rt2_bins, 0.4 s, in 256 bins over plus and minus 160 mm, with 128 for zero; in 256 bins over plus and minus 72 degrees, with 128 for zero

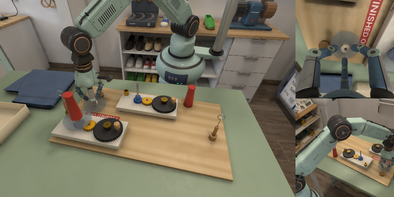R 495 -290 874, -5 -4 -100, 95 -32 -4, 39, tips 0 -27 147, 24 14 147, -24 14 146. Base. Camera 924 84 1318, -73 -22 -65, -30 95 1

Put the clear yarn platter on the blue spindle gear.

0 129 130 119 125 133 131 184 128 128 128 128 128 128 128 128 128 128 128 128
